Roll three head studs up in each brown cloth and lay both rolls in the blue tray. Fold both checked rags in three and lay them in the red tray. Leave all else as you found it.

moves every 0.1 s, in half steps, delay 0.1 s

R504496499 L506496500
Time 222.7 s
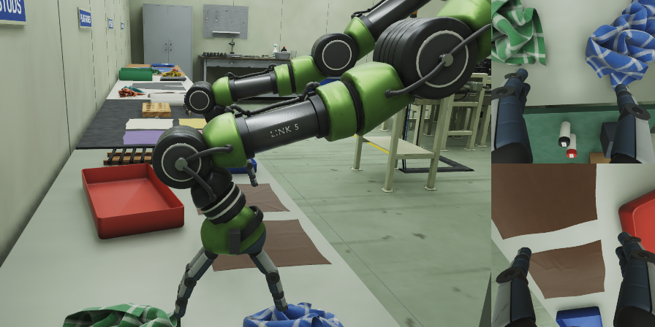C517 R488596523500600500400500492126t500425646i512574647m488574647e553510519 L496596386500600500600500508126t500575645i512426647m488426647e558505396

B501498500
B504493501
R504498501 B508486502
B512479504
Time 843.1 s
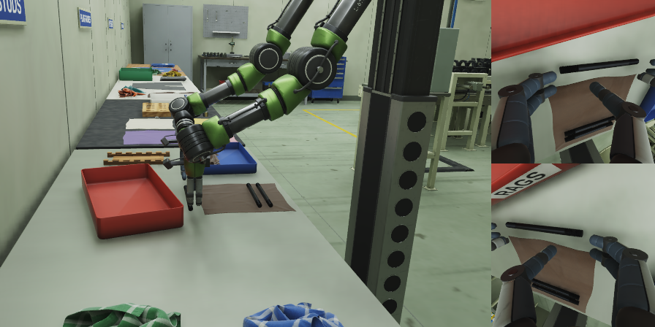C517 R455613584511594467472534590049t500466645i512533646m488533647e516519632 L464613541496594533488466593050t500534645i512467646m488467646e540519523

hold
hold
R504498499
hold
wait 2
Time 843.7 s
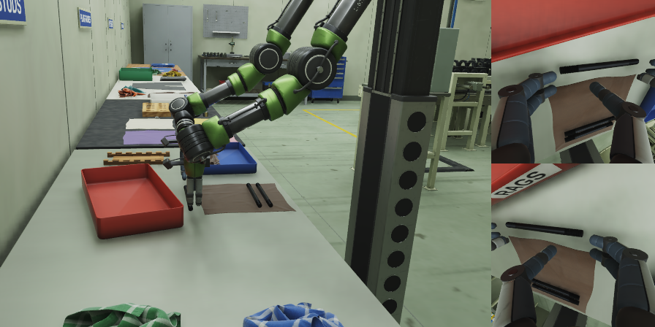C517 R455613584511594467472534590049t500466645i512533646m488533647e516519632 L464612541496594533488466593050t500534645i512467646m488467646e540519523

R504508495 L503508503502498501500
R505518491499500502500 L504520506
R506526487 L504528508
R506528487 L504530508
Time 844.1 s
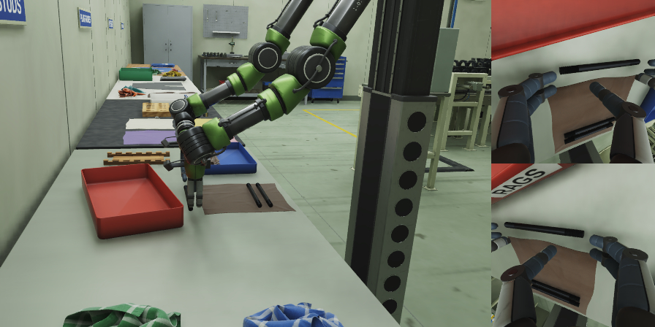C517 R455615583510594467472534590049t500466645i512533646m488533647e514518631 L465615541495594534487466593050t500534645i512467646m488467646e537517522

R507520492 L504522508
hold
hold
hold
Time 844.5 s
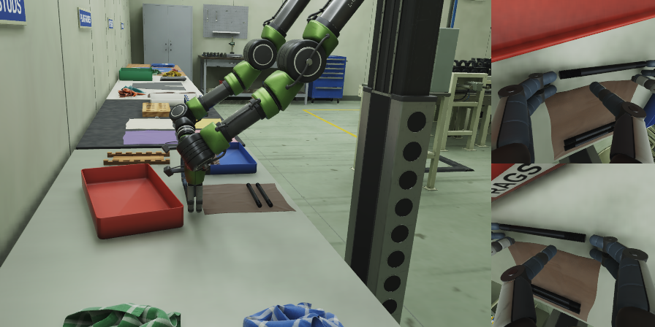C517 R456618582510594467472535590049t500466645i512533646m488533647e510516630 L464618542496594534487465593050t500534645i512467646m488467646e533514521

hold
hold
hold
hold
R503498497
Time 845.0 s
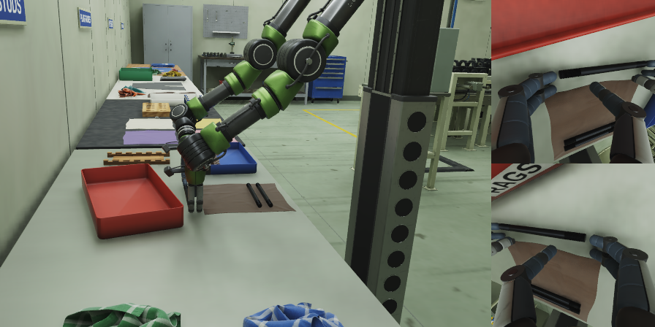C517 R456618582510594467472534590049t500466645i512533646m488533647e510516630 L465618542495594534487466593050t500534645i512467646m488467646e533514521

R504498495 L503496503
R505498491
R505496491 L504496506
hold
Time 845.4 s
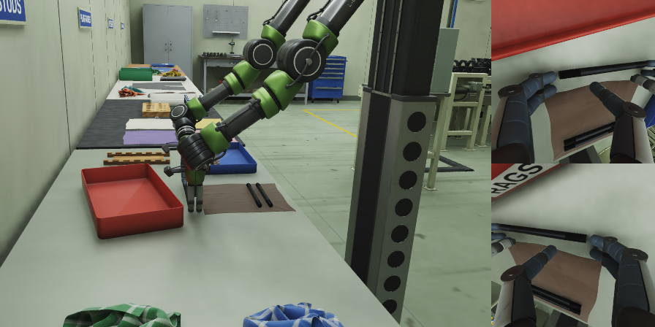C517 R456618581510594467472534590049t500466645i512533646m488533647e510516630 L464618542495594534487466593050t500534645i512467646m488467646e533514521

hold
hold
hold
hold
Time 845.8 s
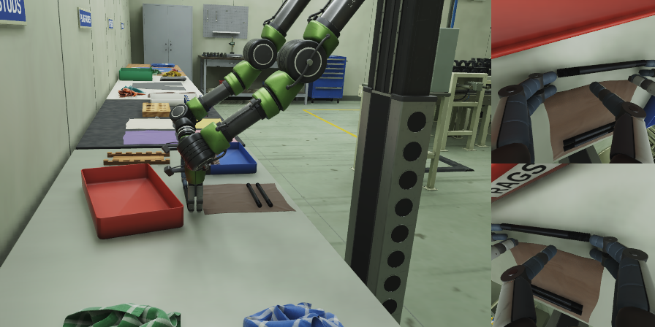C517 R456618580510594467472534590049t500466645i512533646m488533647e510516629 L465618543495594534487466593050t500534645i512467646m488467646e533515522

hold
hold
R504496501
L504496501
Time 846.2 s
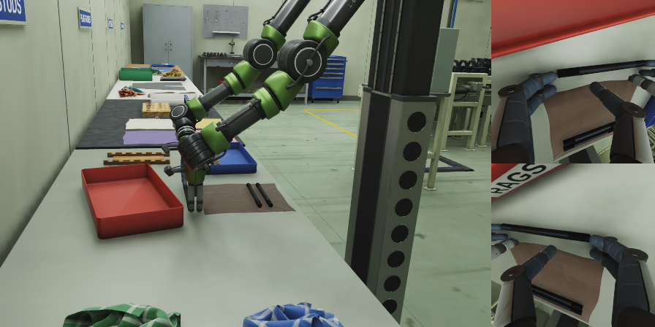C517 R456618580510594467472534590049t500466645i512533646m488533647e510516629 L465618543495594534487466593050t500534645i512467646m488467646e533515522

hold
hold
R504498501
hold
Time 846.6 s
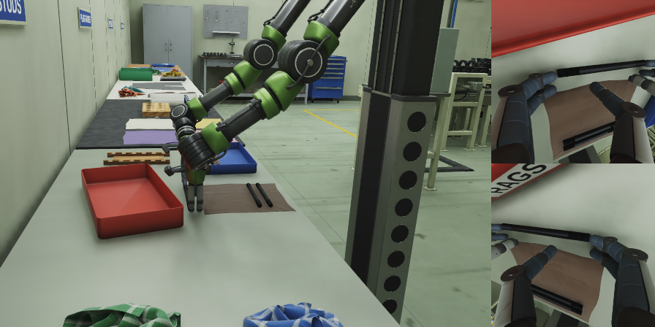C517 R456618580510594467472534590049t500466645i512533646m488533647e511516630 L465618543495594534487466593050t500534645i512467646m488467646e534515522

hold
R503496497 L503496503
R504496493 L501496509
R506496489 L502496513
R506498487 L500496513
R507498485 L500498513
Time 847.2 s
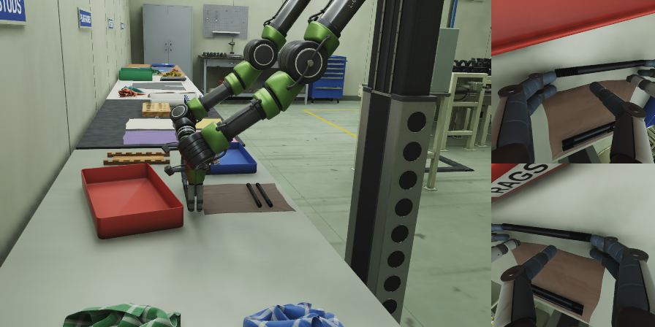C517 R456618579510594467472534590050t500466645i512534646m488533647e511516629 L465618544496594534487466593050t500534645i512466646m488467646e534515523

R507498485 L499498515
R506498487i500495500 L500498513
Ri500493500 Li500506500
R506498494i500491500 L503498509i500508500
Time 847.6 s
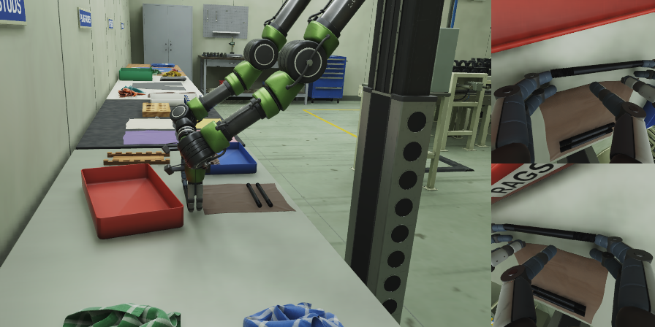C517 R457618578510594467472534590053t500466645i512540646m488533647e511516628 L464618545495594534487466593053t500534645i512460646m488467646e534515523

R506498494i500489500 Li500511500
Ri500487500 L503498509i500512500
R509498492i500485500 Li500514500
Ri500484499 L503498509i500516499
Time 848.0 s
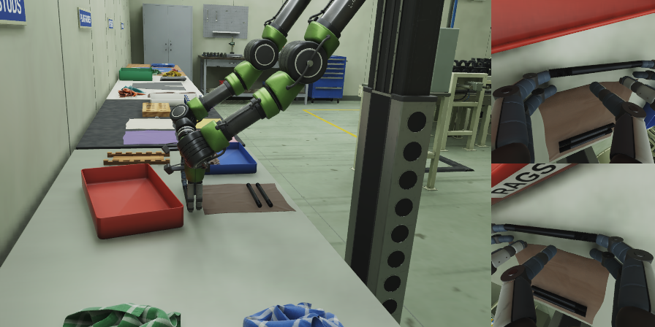C517 R457618577509594468472534590054t500466645i512541647m488533647e511516628 L464618545495594533487466593054t500534645i512459647m488467646e534515523

Ri500482499 Li500517499
Ri500480498 L505500510i500519499
Ri500478498 Li500521498
Ri500477497 Li500522498
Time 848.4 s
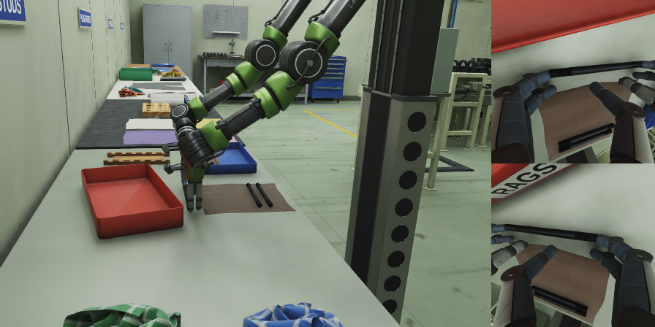C517 R457618577509594468472533590054t500466645i512541647m488533647e512516628 L464618546495594533487467593054t500534645i512459647m488467646e534515524

Ri500475497 Li500524498
Ri500474496 L505498510504502501500i500525497
Ri500473496 Li500526497
Ri500472495 Li500527496
R509498492i500471495 Li500529496
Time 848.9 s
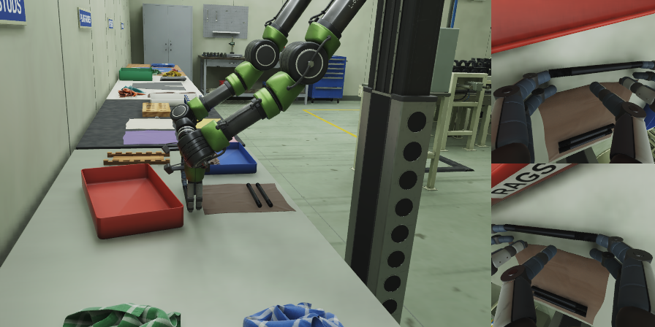C517 R457618577509594468472533590053t500466645i512540647m488533647e512516628 L464618545495594533487467593054t500534645i512459647m488467646e535516524

Ri500470494 Li500530495
R509494492i500469494 L505494510i500531495
R509488492i500467494 L504488512i500532494
R511480491i500466493 L506480513i500533494
R511474491i500465492 L508474513i500534493
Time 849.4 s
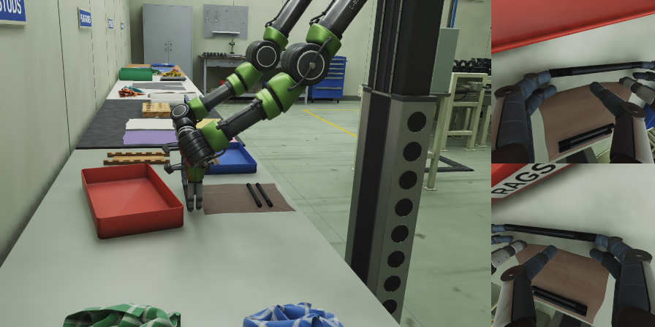C517 R457617577509594468473533590053t500466645i512540647m488533647e513517629 L464617545495594533486467593053t500534645i512460647m488467646e536517524

R517474493i500464492 L513474513i500536492
R523478495i500463491 L518478514i500537491
R535484497i500462490 L532482517i500538491
R549486499i500462490 L546486521i500539490
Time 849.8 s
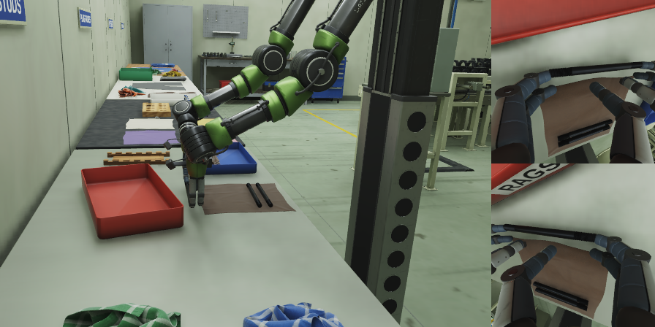C517 R458614578509594468473533590052t500466645i512539647m488533647e519520630 L465614546495594533486467593053t500534645i512460647m488467646e542520525

R564490504i500461489 L561490524
R576490506 L571492528i500540489
R582492508i500460488 L575494527i500540488
R582494508i500459487 L577494528i500541487
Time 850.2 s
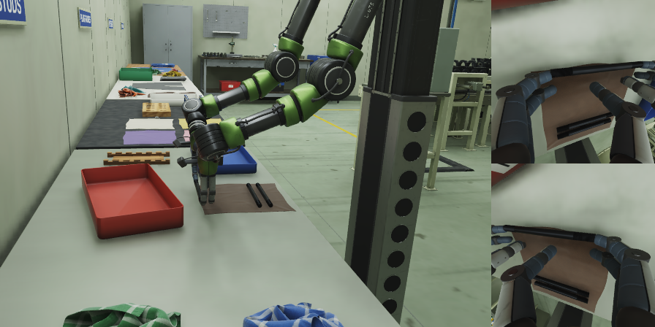C517 R467613580509594468473533590052t500466645i512538647m488533647e530526633 L474613547495594533486467593052t500534645i512462647m488467646e553525527

R582498508 L577496528i500541487
R582498508i500459487 L579498528i500541486
R586500507i500459486 L581498529i500541486
R588498508i500458486 L583498529
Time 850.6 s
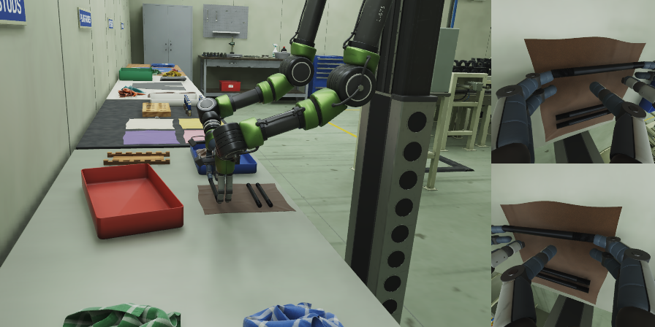C517 R478612583509594469473533591052t500466645i512537647m488533647e543529636 L486613550495594533486467593051t500534645i512464646m488467646e567529530

R590498509 L583498529i500540487
R587498510 L583498529
R585498509 L581498529
R582498508 L577498528i500540487
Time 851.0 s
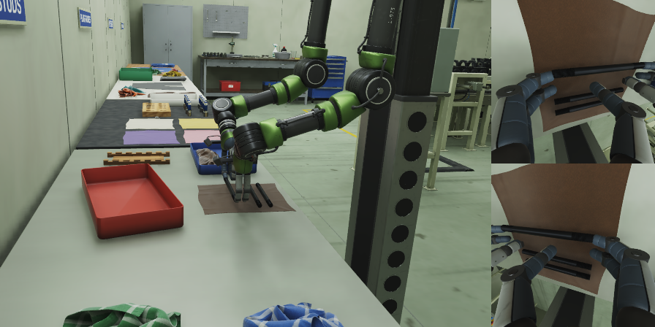C517 R491612586509594469473533591051t500466645i512535646m488533647e556531640 L499612552495594532486467593051t500534645i512464646m488467646e580531533

R576498506 L573498526
R570498506 L568498524
R564500504 L562500523
R560500503 L556500523
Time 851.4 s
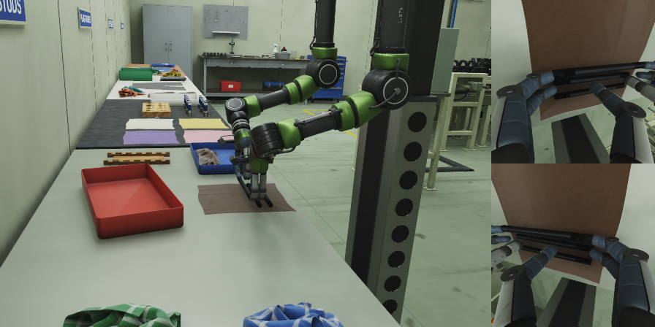C517 R502612589509594469473533590050t500466645i512534646m488533647e567531643 L510612554495594533486467593051t500534645i512465646m488467646e591531535

R554500501 L550500521
R548500501 L544500519
R540502501 L536500518
R532502498 L529500516
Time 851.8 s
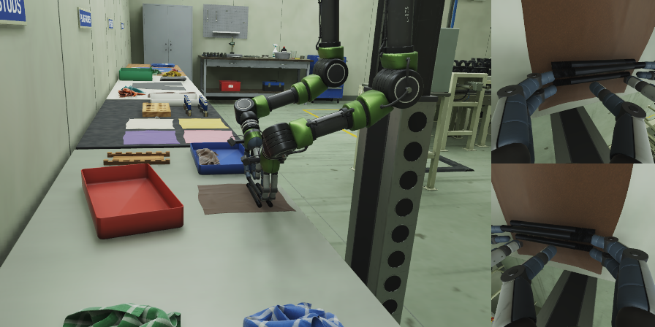C517 R509613590509594468473533590050t500466645i512533646m488533647e574530645 L517613556495594533486467593050t500534645i512466646m488467646e599530536

L516500514
hold
Ri500463487
hold
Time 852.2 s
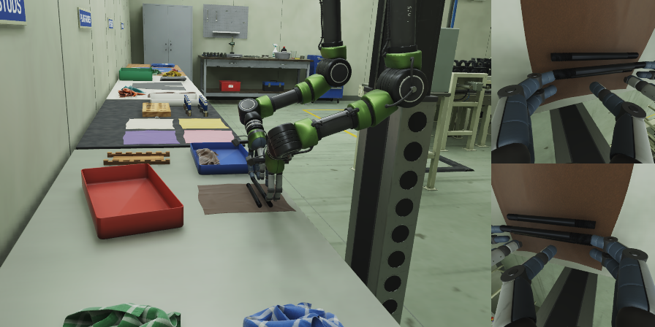C517 R512613591509594468473533590049t500466645i512533646m488533647e577530646 L520613556495594533486467593050t500534645i512466646m488467646e602530537

R505498491
hold
Ri500463488
R507500492498496499500 L501500511504504501500
R507502492498494499500 L501500511504506501500
R508504494496490499500 L501502511504510501500
R508504494496488499500 L501502511504514501500
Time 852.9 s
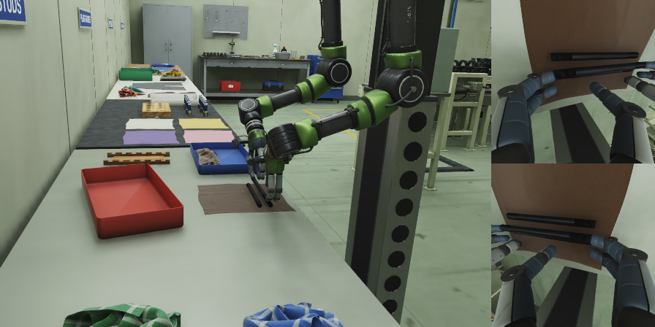C517 R512613591510595469472533590049t500466645i512532646m488533647e577530646 L520613556495594533487467593050t500534645i512466646m488467646e602530537

R508506494496488499500i500464488 L499504510504516501500
R506506494496488501500 L499504510504516501500
R505506491496490501500 L499504510504514501500
R505506491i500464489 L501506511504512501500
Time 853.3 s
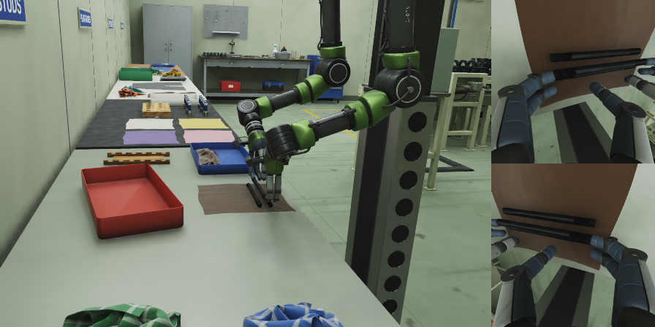C517 R513614592511594469468533589049t500466645i512532646m488533647e576530645 L520614556497594533492467594050t500534645i512466646m488467646e600530536

R505506491 L501506511504510501500
R505508491498494499500 L501508511
R503508491i500464489 L501510511
R503508491 L501510511502506501500i500537488
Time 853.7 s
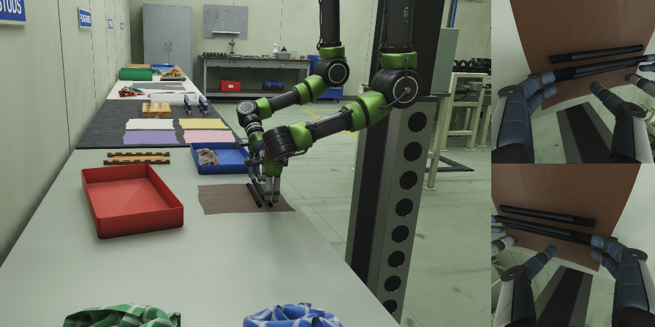C517 R514615592512594469466533588050t500466645i512533646m488533647e575530645 L520615556498594533497467594050t500534645i512467646m488467646e598530536

R503510491496494501500 L501512511
R505510491i500464489 L501512511504506501500
R503510491 L501512511
R503506491
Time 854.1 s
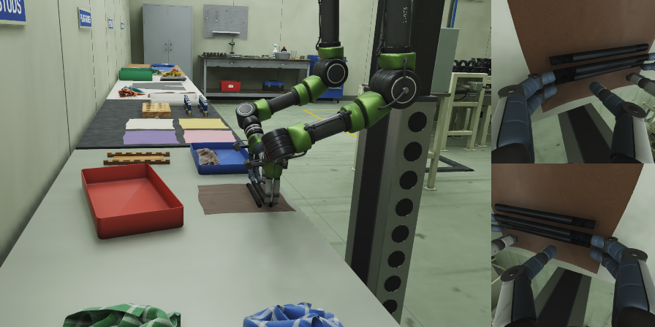C517 R513617592512594470465533588050t500466645i512533646m488533647e574530645 L520617556499594533498467594050t500534645i512467646m488467646e597531536

R503504491 L501506511
hold
hold
hold
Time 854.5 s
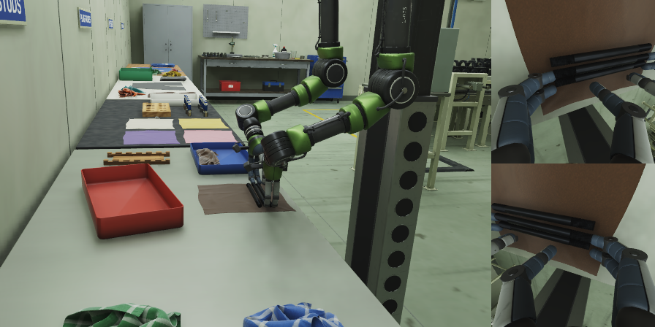C517 R513618592512594469464533587050t500466645i512533646m488533647e574530645 L520618556499594533498467594050t500534645i512467646m488467646e596531536

hold
R502498494i500465489 L501498509i500537489
R501498498 L503498505
R502498501 L504498501i500536489
R501498503 L504500499
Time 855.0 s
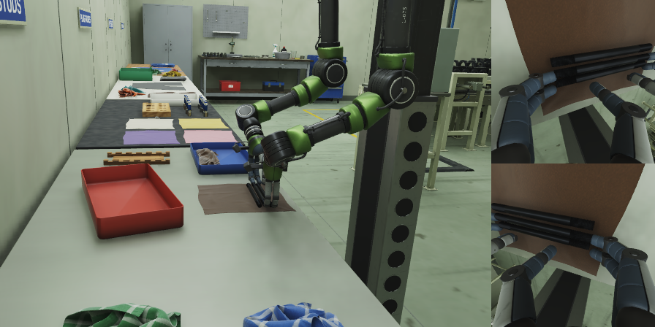C517 R513618592512594469464533587050t500466645i512533646m488533647e574530645 L520618556499594533498467594049t500534645i512469646m488467646e596531536

R501500504 L505500497i500532489
R501500504 L503500497502504501500i500530489
Ri500471490 Li500527490
Ri500474491 Li500524491
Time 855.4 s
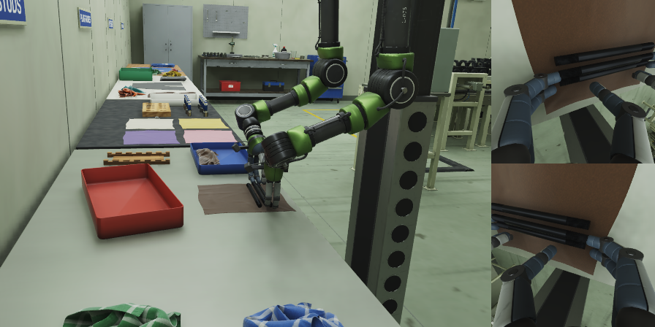C517 R513618594512594469464533587045t500466645i512525645m488533647e574530644 L521618554499594534499466594045t500534645i512476645m488467646e596531536

Ri500478492 L503498505i500521492
Ri500480493 Li500519493
R502498494i500482494 Li500518494
Ri500483495 Li500516495
Rt500497500i500487496m500503500 Lt500503500i500511497m500497500
Rt500492500i500496498m500508500 Lt500508500i500503499m500492500
